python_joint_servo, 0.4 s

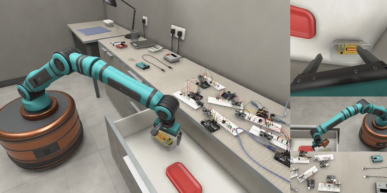R joints 14 53 52 10 74 -88, 1088 -215 95, 5 16 -99, -95 32 0, 110. Camera 1127 -807 756, -21 79 -57, 97 25 0
arm.servo_j([0.242, 0.923, 0.909, 0.177, 1.296, -1.530])
arm.gripper.move(0.110)

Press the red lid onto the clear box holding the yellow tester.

arm.servo_j([0.244, 1.031, 0.705, 0.005, 1.404, -1.801])
